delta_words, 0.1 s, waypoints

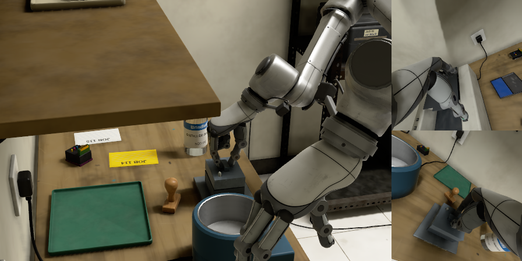R 69 684 1142, -1 100 0, -99 -1 -16, 1, tips 17 39 134, 17 64 135, 7 48 69, -11 46 61. L 109 456 549, 0 100 0, 87 0 49, 104, tips 9 10 133, 25 -112 135, 6 -113 135, -11 -113 131. Base. Camera 773, 0 47 88, 100 0 0

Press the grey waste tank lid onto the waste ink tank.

R down 9 tipaway 0 close 1t501511496i502488496m500499501r500499500 L right 0 tipaway 0 B500501500
